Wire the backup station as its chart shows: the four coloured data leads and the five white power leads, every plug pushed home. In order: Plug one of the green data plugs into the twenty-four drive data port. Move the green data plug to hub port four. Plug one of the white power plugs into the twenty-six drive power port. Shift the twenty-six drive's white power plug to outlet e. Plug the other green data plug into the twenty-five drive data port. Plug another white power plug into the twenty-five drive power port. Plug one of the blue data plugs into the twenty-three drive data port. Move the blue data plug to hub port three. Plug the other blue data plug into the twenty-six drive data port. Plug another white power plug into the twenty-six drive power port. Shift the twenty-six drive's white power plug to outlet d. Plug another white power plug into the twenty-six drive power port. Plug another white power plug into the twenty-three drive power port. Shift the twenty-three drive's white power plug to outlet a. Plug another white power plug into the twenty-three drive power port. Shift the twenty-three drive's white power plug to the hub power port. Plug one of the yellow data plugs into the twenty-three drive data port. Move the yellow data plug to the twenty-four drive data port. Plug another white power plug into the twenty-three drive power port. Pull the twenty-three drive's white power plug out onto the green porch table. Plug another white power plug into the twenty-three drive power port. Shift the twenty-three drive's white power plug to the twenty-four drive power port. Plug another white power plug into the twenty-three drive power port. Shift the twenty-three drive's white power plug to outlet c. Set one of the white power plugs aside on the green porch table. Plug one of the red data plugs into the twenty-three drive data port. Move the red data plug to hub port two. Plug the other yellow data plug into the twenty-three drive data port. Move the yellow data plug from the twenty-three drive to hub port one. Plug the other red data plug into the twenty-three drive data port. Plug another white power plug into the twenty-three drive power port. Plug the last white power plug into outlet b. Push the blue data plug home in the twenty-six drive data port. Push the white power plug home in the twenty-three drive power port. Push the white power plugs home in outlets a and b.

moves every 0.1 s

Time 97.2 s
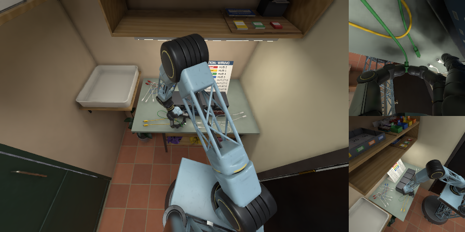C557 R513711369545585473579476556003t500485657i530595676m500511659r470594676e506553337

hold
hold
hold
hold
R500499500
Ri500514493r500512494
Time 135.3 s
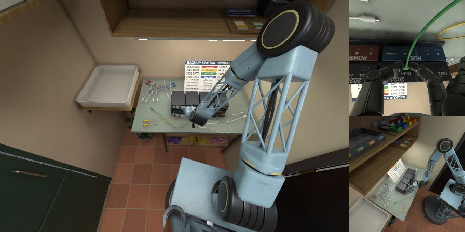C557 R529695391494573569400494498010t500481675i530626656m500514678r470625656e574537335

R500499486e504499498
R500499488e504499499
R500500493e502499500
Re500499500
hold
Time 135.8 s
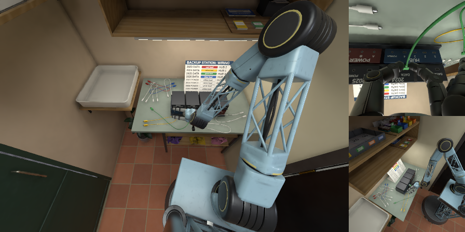C557 R529695386494573568400494498010t500481675i530626655m500514678r470625656e574537335

hold
R501507500
R501515500
R501523500500500499500
R500526500
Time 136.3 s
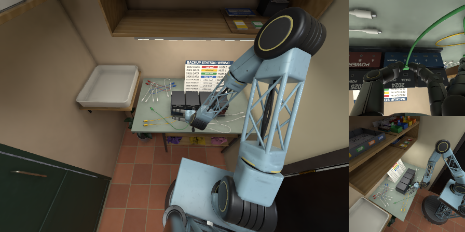C557 R529700386494573568400494498010t500481675i530626655m500514678r470625656e574542339

R500526501
R501524502e506526520
R501519502500500501500e508522516
R500515501
R500508501500500501500
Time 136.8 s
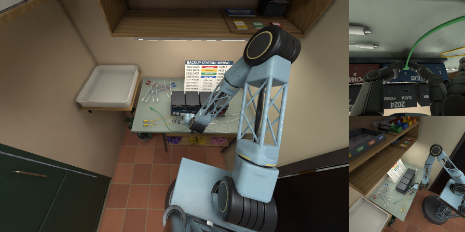C557 R529711387494573568400494498010t500481675i530626655m500514678r470625656e576554349

hold
hold
hold
R500500500
hold
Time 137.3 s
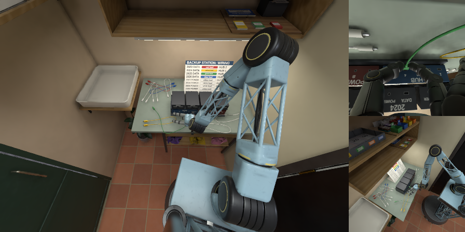C557 R529712387494573568400493498010t500481675i530626655m500514678r470625656e576555349

hold
hold
R500499504
R501499507
R501499508500499500500
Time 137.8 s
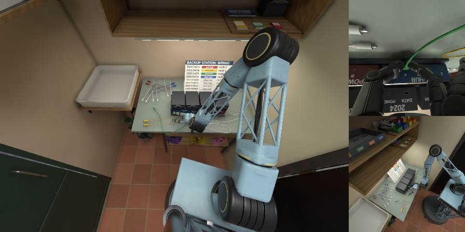C557 R529712389494573568400493498010t500481675i530626655m500514678r470625656e576554349

R501500506
R500499505
R500500506
R500500505
hold
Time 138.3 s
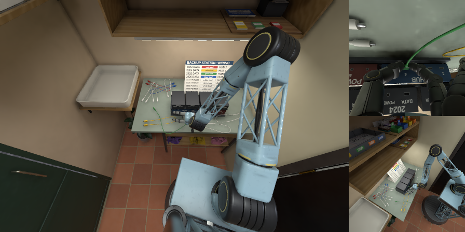C557 R529712391493573568400493497010t500481675i530626655m500514678r470625656e576554349

hold
R500500504
R500500506
R500500508
R500500509
R501500510
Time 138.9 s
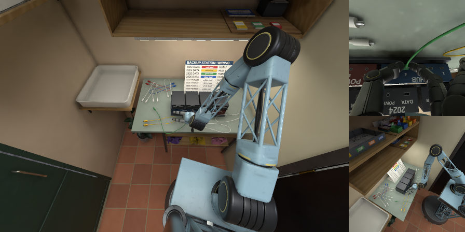C557 R529712392493573568400493497010t500481675i530626655m500514678r470625656e576554349

R501500511
R500499510
R500499511
R500499512
hold
R500500511
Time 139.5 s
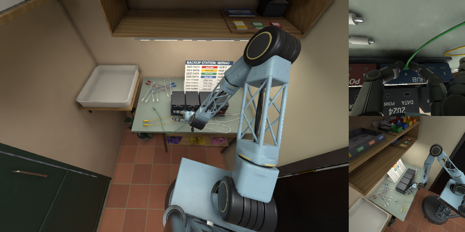C557 R529712393493574567400493497010t500482674i530626655m500514678r470625656e576553349

R500500508e502503501
R500500506e502503501
R500500504e501502501
R500499504e500501501
Re500501501
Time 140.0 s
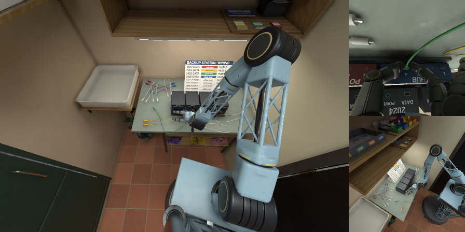C557 R529712392493573568400493497010t500482674i530626655m500514678r470625656e577554349

R500499504
hold
Rt500524488m500463479
R500500502t500510496m500485494
R500500500t500499500m500499500r500501500
Rm500501500
Rt500499500
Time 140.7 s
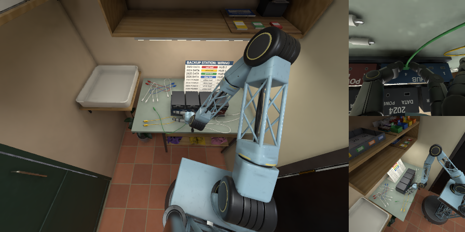C557 R529712392493573568400493497014t500479675i530626655m500516678r470625657e577554349

R500498499r500501500
R500496496t500498500m500501500r500498502
R500493491t500496499m500503499r500499501
R501491487m500503499r500499501
R501487482t500498500
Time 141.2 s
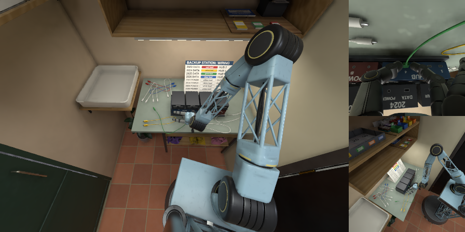C557 R529709389493573568400493497019t500476674i530626655m500519678r470622659e576552347

R501483479t500499501i500499501m500504500e501483486
R501475479497500500500e506473476
R501469482494500500500t500500501e504460464
R501466487491500500500e501453456
R500467493489500500500e501456453
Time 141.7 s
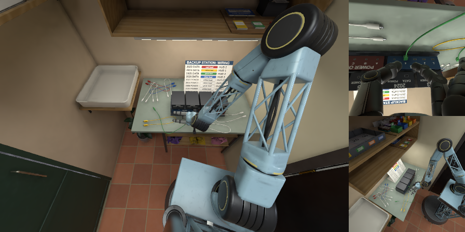C557 R530696380493577563400493497024t500475675i530625656m500523678r470625657e577536333

R501469497488500500500e495457452
R501473498488500500500e483462455
R500479499487500500500
R499482501487500501500
R499487502491500501500
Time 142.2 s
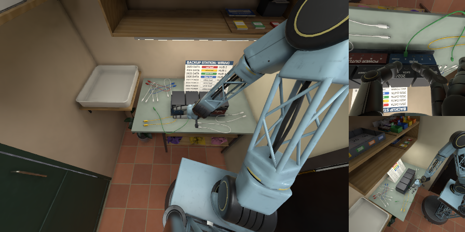C557 R531684378493589546400493499024t500475676i530625656m500523678r470625657e569518312

R499492501
hold
R500500501499500500500
R500500500
hold
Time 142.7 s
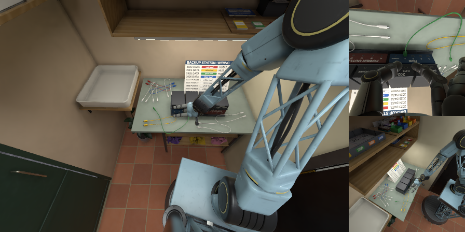C557 R530682378493590543400492499024t500475676i530625656m500523678r470625657e564516309

hold
Rt500494502m500505502
Rt500477507m500524506
Rt500456506m500548505
Rt500441500m500557499
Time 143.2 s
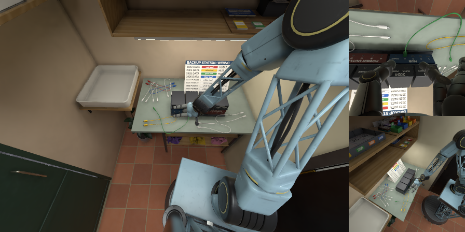C557 R530682378493590543400492499082t500449683i530625656m500555685r470625657e564516309

Rm500546494
Rt500471494m500526494
Rt500483494
hold
Rt500496498m500498500
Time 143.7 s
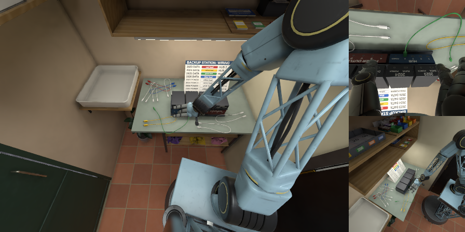C557 R530682378493590543400492499152t500408676i530625656m500590678r470625657e564516309

Rt500500498m500497500
Rt500517506m500480506
Rt500528508m500480505
Rt500529508m500480505
Rm500480503
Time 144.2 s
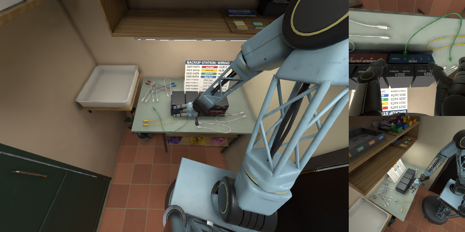C557 R530682378493590543400492499117t500430683i530625656m500570683r470625657e564516309

Rt500514502m500480502
Rt500510500m500480501
Rt500509500m500483500
Rt500509499m500487499
Rt500510498m500490498
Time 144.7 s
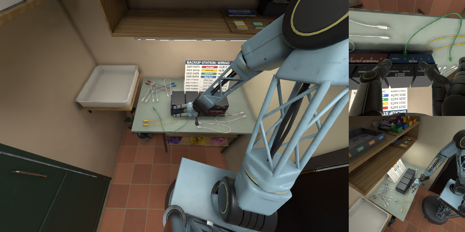C557 R530682378493590543400492499071t500447684i530625656m500542685r470625657e564516309

Rt500511498m500493498
Rt500512497m500494498
Rt500503496m500501496
R506504501t500483494m500506489
R513509503t500484494m500503484
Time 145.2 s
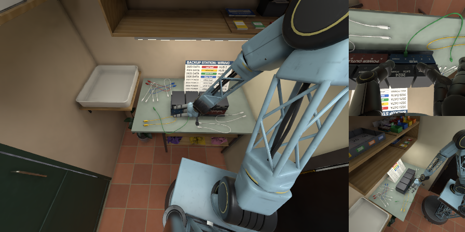C557 R532683378493590543400493499064t500451679i530625656m500538676r470625657e565516310

R516510504499498503500t500490496m500499482
R513507503498495507500t500502498m500494487
R511504501497493509500t500508498m500492493e543509503
R511504500496491509500t500511493m500490497
R511505500496490508500t500512488m500494499
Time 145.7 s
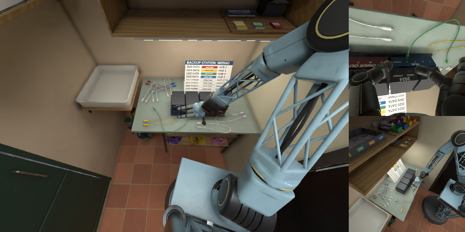C557 R537687379478591536402481489052t500453673i530625656m500528660r470625657e582521313

R514506500496491508500t500512484m500494499
R517506500495489509500t500510487m500497500
R524510500494483508500t500509492
R530515501493478505500t500507497
R525517503493479498500t500506500e510516515
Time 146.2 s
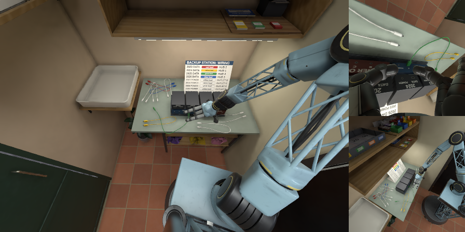C557 R548692379461590518412469465033t500468657i530625656m500524660r470625657e605530314

R515516505494482491500t500506501e481506521
R505514506495486487500t500499500i500499501m500498499r500499501e462500523
R501512507496489486500t500500499i500495504m500494498r500497503e453497522
R499511507497491485500t500502500i500500501m500501500r500499500e449497521
R497510506497492485500t500503499i500499501m500498499r500499500e448497519
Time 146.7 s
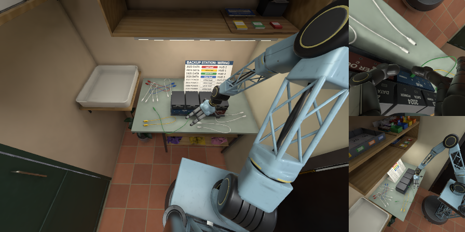C557 R551699382478598505417484447027t500471657i530623658m500522659r470623659e591532324

R496510504497494485500t500503501i500503498m500503501r500502498e447498517
R497510504498495485500e446500515
R496510502498495486500e446501514
R497512501499496489500
R498516501
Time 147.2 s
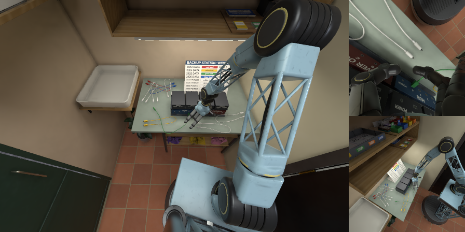C557 R551705383499600500420499441027t500473658i530625657m500524660r470625657e569533332

R499516500
R500509500500500499500
hold
hold
hold
hold
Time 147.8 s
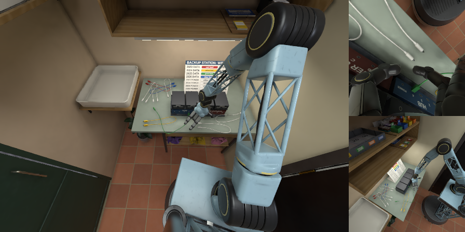C557 R550709383500600500420500440027t500473658i530625657m500524660r470625657e565536335

R500511492500497500500
R501521485500494500500
R501519487500495500500
R501507496500498500500
hold
